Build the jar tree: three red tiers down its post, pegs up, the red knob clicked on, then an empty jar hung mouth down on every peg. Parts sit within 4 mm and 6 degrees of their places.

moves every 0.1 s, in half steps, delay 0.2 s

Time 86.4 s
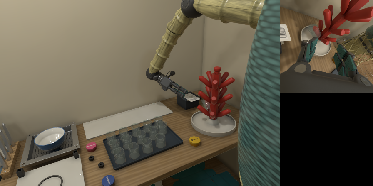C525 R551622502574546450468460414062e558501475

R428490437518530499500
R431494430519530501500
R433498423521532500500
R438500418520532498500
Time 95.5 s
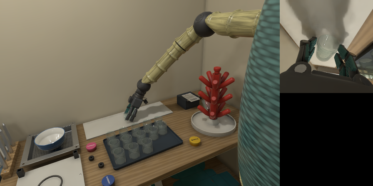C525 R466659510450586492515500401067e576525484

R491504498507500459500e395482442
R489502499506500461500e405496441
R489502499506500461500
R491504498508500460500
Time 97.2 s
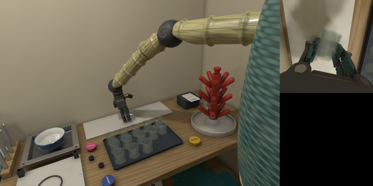C525 R461660509517598502515500401050e529528456

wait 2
R500486500
R500470500
R500450500506496507500
R501440498510492514500
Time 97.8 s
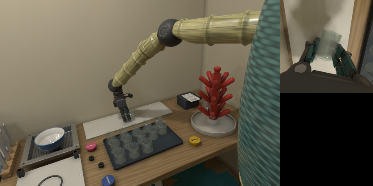C525 R461658510517598503515500401050e530527456

R504436501514490521500
R509446502518490526500
R512452499518490528500
R516456498519490530500
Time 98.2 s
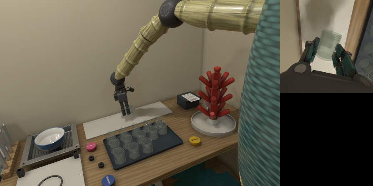C525 R462646510504599513520511403050e532508457

R518462497517492531500
R522464496517494533500
R526468495517496533500
R529472494517500533500
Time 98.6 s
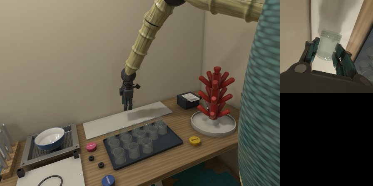C525 R465637509480594526522530407050e535487455

R536474494515502533500
R538474494515504533500
R544476494515508533500
R548478493515512531500e471504462
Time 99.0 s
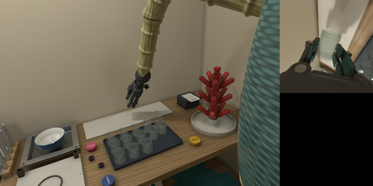C525 R473631508457583536512545412050e526477441

R553482489515516531500e503500503
R559486488514520529500e523498529
R563490489512524528500e515504523
R564492484511526524500e500512508
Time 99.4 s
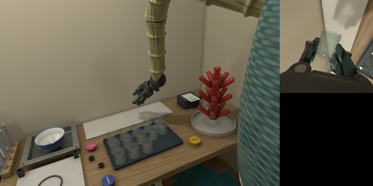C525 R484626506443566550491555417050e521476433

R566492482512528520500
R567492481513530517500
R572494482513532515500e497516505
R573498480511534511500e519512530
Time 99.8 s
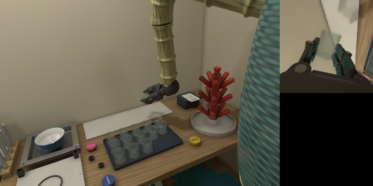C525 R499624503445551566465559427050e522477436

R571500480510536507500e516512527
R573498480510536507500e501518510
R573498478511536503500e492522500
R574498475513536501500
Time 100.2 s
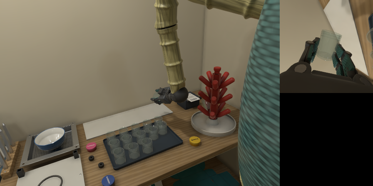C525 R515623499461540583443561444050e524480440

R577502477512536499500
R581504477513536496500
R581504477513536496500
R584506474513534494500
